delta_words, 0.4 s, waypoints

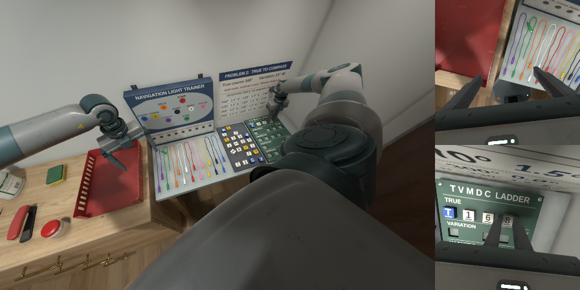R 371 721 724, 0 100 0, 95 0 31, 25. L -326 529 312, 0 100 0, 74 0 67, 128. Base. Camera 752, 0 81 58, 100 0 0

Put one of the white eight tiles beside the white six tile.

R right 0 tipaway 0 open 15 L right 0 tipaway 0 B500500500
